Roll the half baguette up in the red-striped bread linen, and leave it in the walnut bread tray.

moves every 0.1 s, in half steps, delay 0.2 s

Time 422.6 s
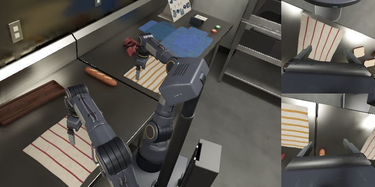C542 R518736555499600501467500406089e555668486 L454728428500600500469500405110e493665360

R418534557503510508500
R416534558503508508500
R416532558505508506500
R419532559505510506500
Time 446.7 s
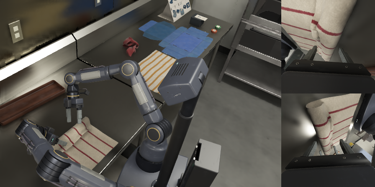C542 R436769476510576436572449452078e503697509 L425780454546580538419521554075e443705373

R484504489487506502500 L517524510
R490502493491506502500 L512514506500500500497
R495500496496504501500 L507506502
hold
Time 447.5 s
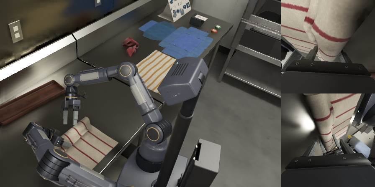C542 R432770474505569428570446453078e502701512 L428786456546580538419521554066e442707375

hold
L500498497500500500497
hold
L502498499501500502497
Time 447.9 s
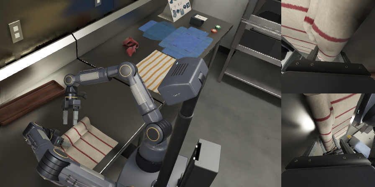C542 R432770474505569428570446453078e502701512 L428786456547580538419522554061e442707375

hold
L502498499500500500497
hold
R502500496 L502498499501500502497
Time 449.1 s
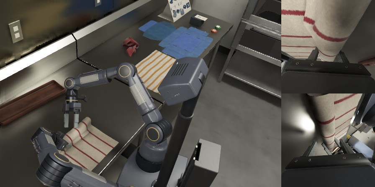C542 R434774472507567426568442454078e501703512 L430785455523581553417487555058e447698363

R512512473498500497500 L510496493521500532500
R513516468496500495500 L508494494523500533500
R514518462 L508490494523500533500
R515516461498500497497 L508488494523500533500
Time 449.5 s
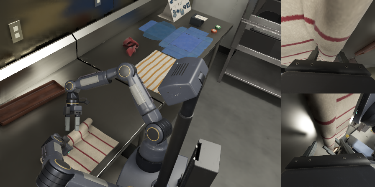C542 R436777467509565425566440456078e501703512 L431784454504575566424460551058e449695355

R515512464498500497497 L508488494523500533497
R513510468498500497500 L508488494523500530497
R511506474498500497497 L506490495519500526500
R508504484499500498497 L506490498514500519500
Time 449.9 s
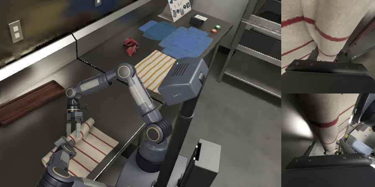C542 R439780460511564424565437457075e500703512 L433782453487562577437435542058e449696348

R507500492499500498497 L504494499
R503498498500500500496
R502498499 L502498499500500500500
R502498499500500500497
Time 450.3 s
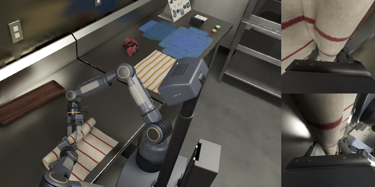C542 R440781457512563423564436457068e499703512 L434781453482556581443427538058e449697346

hold
R502500499500500500497
hold
R502498499500500500497
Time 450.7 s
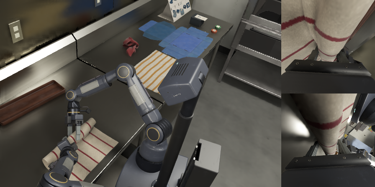C542 R440781457512563423564436457062e499703512 L434781453482556581443427538058e449697346

hold
R502498499500500500497
hold
R502498499500500500497
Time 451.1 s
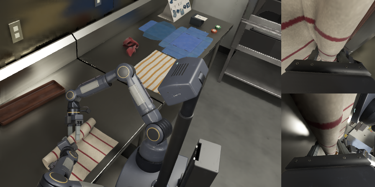C542 R440781457512563423564436457056e499703512 L434781453482556581443427538058e449697346

hold
R502498499500500500497
hold
R503498500500500500497 L502498499501500502510
R503498500500500500497
R502498499500500500497
R502498499500500500497
R502498499500500500497
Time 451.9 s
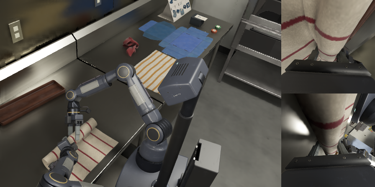C542 R440781457511563423564436457054e499703511 L434781453482556581443427538058e449697346

R503498500500500500497
R502500499500500500497 L503502498499500498500
R503502498505500506497 L504500492495500494500
R503504498509500516497 L506496485489500486511
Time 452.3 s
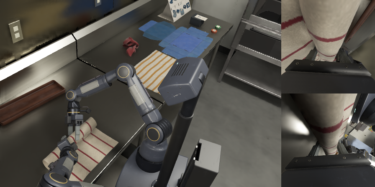C542 R440781457511563423564436457054e499703511 L434781453482556581443427538067e449697346

R506504498515500524497 L509490476483500478500
R506508498520500530497 L511490469478502471500
R505508496523500533497 L508484471479500468500
R505510496523500533497 L505486476477500467500
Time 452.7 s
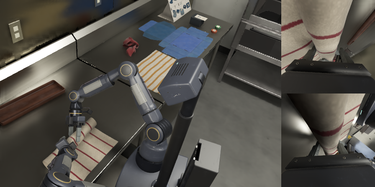C542 R440783457501572430573452451053e504697511 L435779448492566574433441545078e453692344

R506508498523500533497 L504490485477500467500
R506506498524500532497 L503494490477500467500
R506504498524500532497 L502496496479500468500
R505502496523500533497 L502498499479500468500e487506540
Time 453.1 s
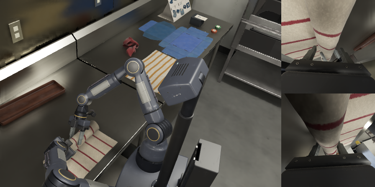C542 R441784456482580443581479446053e511690509 L435777445509577563421467552078e455690347

R503502498521500532497 L500500500477500467500
R503504498523500533497 L500500500477500467500
R503504498524500532497 L500500500479500468500
R506502498524500532497 L501500502477502470500
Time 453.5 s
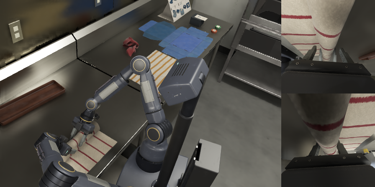C542 R442784456462581456583509445052e517684505 L435777445529582550417496555078e451692355

R506500498524500532497 L503502500476500468500
R506498498521502532497 L507504502477500467500
R505494496521502532497 L511506504479500468500
R503488498523500533497 L515510506479500468500
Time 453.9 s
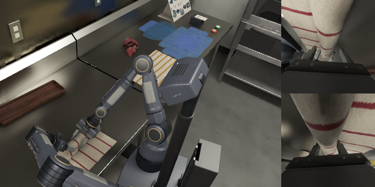C542 R443784455443576469577537448052e519679498 L435778445549579536419525554078e446699364

R503486498523500533497 L522510506479500468500
R503486498523500533497 L522510503479500468497
R505486496523500533497 L522506503479500468497
R505484496523500533497 L521504502479500468497
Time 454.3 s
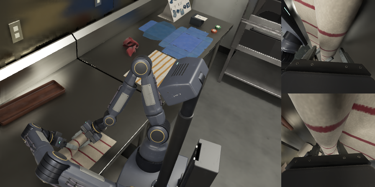C542 R443782455426564480565562456052e515675489 L439780447567570524428551547078e442707373

R503486498518502527500 L519502498482500473500
R502490499513500520500 L514500499488500481497
R502494499 L509498498493500490500
R502498499502500503500 L504498499498500497497
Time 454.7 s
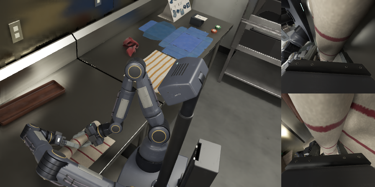C542 R444780455414550488551579466052e508677485 L442781447579559516440570540072e439715380

hold
R502498499500500500497 L502498499501500502497
R502498499500500500497
R502496499500500500497 L502498499500500500497
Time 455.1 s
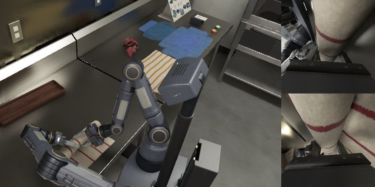C542 R444780455414549489550580467052e507678485 L443781447580558515441571539066e439716380

L502500499
R502498499 L502500499500500500497
hold
L502498499500500500497
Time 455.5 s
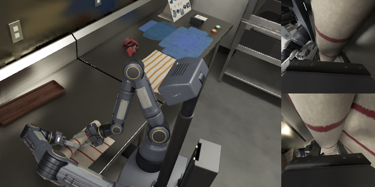C542 R444780455414550489550580467052e508677485 L443781447580558515441571539061e439716380

hold
L502498499500500500497
hold
L502498499500500500497
L502498499500500500497
L502498499500500500497
L502498499500500500497
L502498499501500502497
hold
L503498498500500500500
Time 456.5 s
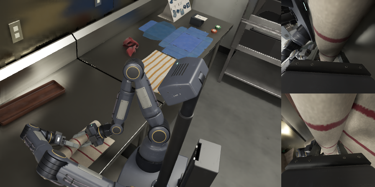C542 R444780455414549489550580467052e508677485 L443781447580558515441571539059e439716380

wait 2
L502498499
R500500500
hold
L502498499500500500497
hold
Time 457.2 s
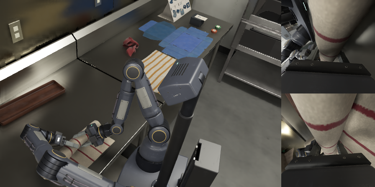C542 R444780455414549489550580467052e508678485 L443781447580558515441571539059e439716380

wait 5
R503500500500500500516
hold
L502498499502500499497
hold
L502498499500500500500
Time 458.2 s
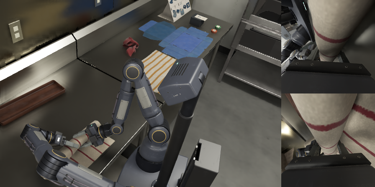C542 R444780455414549488550580467068e507678485 L443781447580558515441571539059e439716380

hold
R506496498498500497500 L503498500504500505500
R512494499493500490500 L502500499508500511500
R518488501487500482515 L500502500513500518500
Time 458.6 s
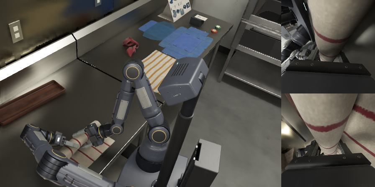C542 R444780455414550488551579466068e508677485 L443781447580559516441570539059e439715380

R524482505482500473500 L498502501518500527500
R525480506479500468500 L498502501521500532500
R522480506477500467500 L498502501523500533500
R515484506477500467500 L496504501523500533500
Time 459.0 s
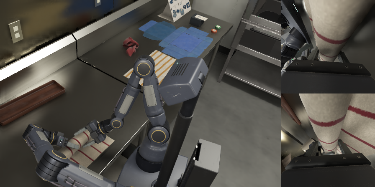C542 R448777456424562481564564457068e524672488 L442782447568569524429553547059e442708374

R508488507477500467500 L497502502523500533500
R502492509477500467500 L498500501523500533500
R496494508477500467500 L498498501523500533500
R494496505477500467500e491532547 L496498501523500533500
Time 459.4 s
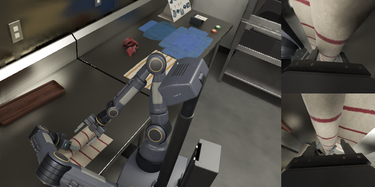C542 R450774458441575470576539448083e534674498 L441783448549579536419526553059e446699366

R494496502477498467500e479528536 L496498501523500533500
R496496501477498467500 L497496500523500533500
R495496504477500467500 L498496501523502533500
R495498504477500467500 L497496502524500532500
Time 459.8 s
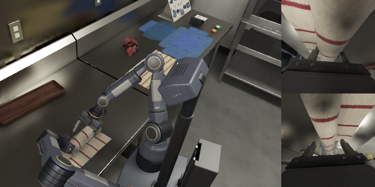C542 R448773459461581457583510445083e531680506 L440782448529582549417496555059e450693358

R492500503477500467500 L497496502524500532500
R492500503477500467500 L498496501523500533500
R494498505477500467500 L498494501523500533500
R495498504477500467500 L498492501523500533500
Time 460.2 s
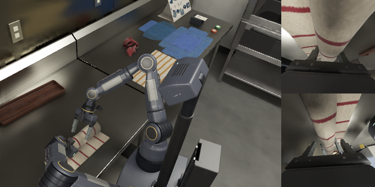C542 R446773460481580443581480445083e523687512 L440782449509578562422467553059e453691352

R494502499479500468500 L496490501523500533500
R494506492477500467500 L497488502524500532500
R496510488477500467500 L498488501524500532500
R498512484477500467500 L498490501523500533500
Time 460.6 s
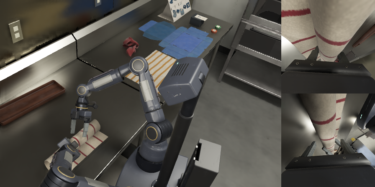C542 R445774460500572431573452451083e513696515 L439781450492566574433441545059e453691346

R500510480477500470500 L498490501523500533500
R503508478476500468497 L498488501525500533500
R504506479479500468500 L498488501524500532500e473538491
R504504482481500472500 L498488501520500530500e474538492
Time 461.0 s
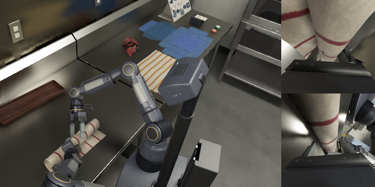C542 R444776456516557420558429461083e503707517 L438779450477549584450420533059e450696344

R503500488486500478500 L500490500515500524500e479532496
R505500494489500486500 L500494500511500514500
R505498496495500494497 L502496499
R502498499 L502498499
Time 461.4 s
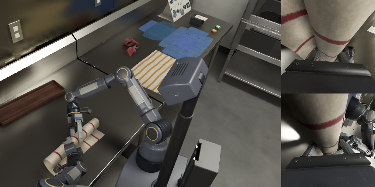C542 R445777454525544414545416470080e498714517 L438777450470534589465409524059e446702343

R502498499501500502497
hold
R502498499500500500497
R502498499
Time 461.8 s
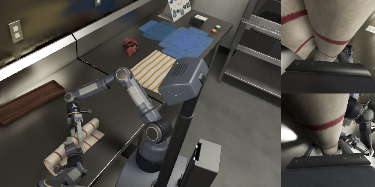C542 R445777454525544414544415470074e498714517 L438777450470534589466409523059e446702343

R502498499500500500497
hold
R502498499500500500497
hold
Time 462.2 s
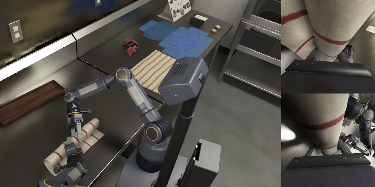C542 R445777454526543414544415470068e498714517 L438777450470534589466409523059e446702343

R502500499500500500497
hold
R502500499500500500497
R502498499
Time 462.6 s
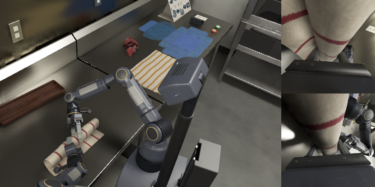C542 R445777454526543414544415470062e498714517 L438777450470534589466409523059e446702343

R502498499500500500497
hold
R503498500501500502497
hold
R502498499500500500497
hold
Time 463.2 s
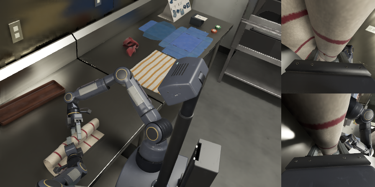C542 R445777454525544414544415470058e498714517 L438777450470534589466409523059e446702343

R502498499500500500497
R502498499500500500497
R502498499500500500497
hold
R502498499501500502497
L502498499500500500513
hold
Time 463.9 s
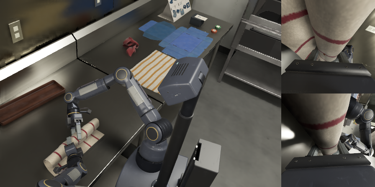C542 R445777454526544414544415470058e498714517 L438777450470534589466409523059e446702343

hold
hold
R503498500498500501497
hold
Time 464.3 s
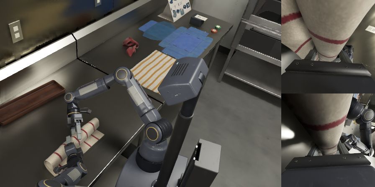C542 R445777454525544414544416470058e498714517 L438777450470534589466409523072e446702343

R502498499500500500497
R502496499502500503497 L504498495
R500496500507500510500 L504494489499500498500
R498494501512500519500 L508490481498500497500
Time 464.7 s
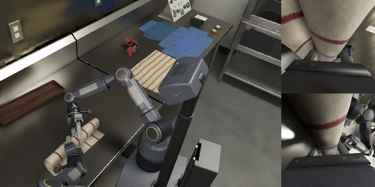C542 R445777454525544414545416470058e498714517 L438777450470534589465409523072e446702342

R497490502517498525500 L511486474498500497500
R493488508519500528500 L511484472496500495500
R487488512520500530500 L510482470495500494500
R482490519521500532500 L507480470495500494500
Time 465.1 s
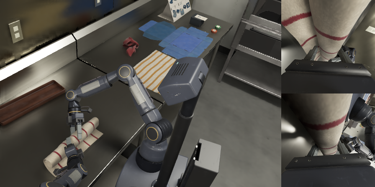C542 R443775455517557420558428461058e502706516 L439774445471537588463411525072e450698338

R477490523521502532500 L505478471496500495500
R472490529521502532500 L502476473496500495500
R467488535521502532500 L502476473496500495500
R462488539520502530500 L498476474496500495500
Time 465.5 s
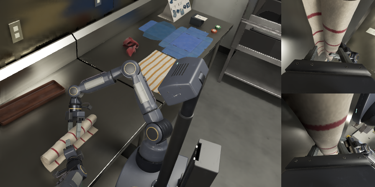C542 R438774460501571430572451451058e507699514 L440770439472541587459413528072e458693331

R459488541520502530500 L495478476498500497500
R451490547521502532500 L487478477
R447490550523504530500 L485478476
R444492555523504530500 L482480479502500499500
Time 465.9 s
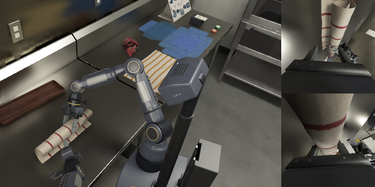C542 R429772469483579441580476445058e510695513 L439765434473543586457415529072e464691323

R440492560523504530500 L480480480
R435492564520504530500 L480480480500500500500
R434492565520502530500 L482480479
R430494570523504530500 L482478479
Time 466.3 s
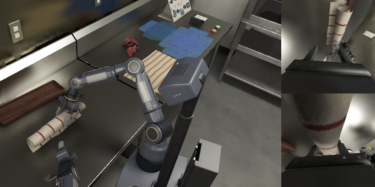C542 R415770481464582455581503441058e510695513 L434761429474543586456415529072e467696314

R426494574523504530500 L480480477
R424494575522504529500 L479480478
R424498578522504529500 L480480480
R421498578522506529500 L480480480
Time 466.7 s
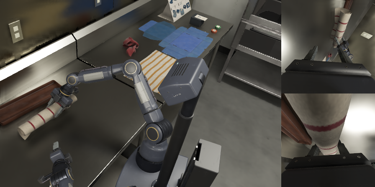C542 R399769497446578469576530442058e506700514 L430757425474543586456415529072e469703305

R422498576521506527500 L482480479
R426500574521504524500 L482480479
R431500568518504524500 L484482482
R447500550513504518500 L488486487
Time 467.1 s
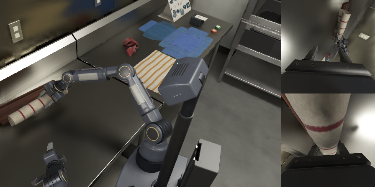C542 R382770513431570482566552446058e498710515 L425753420474543586456415529072e471710299

R468498534508502511500 L493490490
R486496515505500506500
hold
R502498499
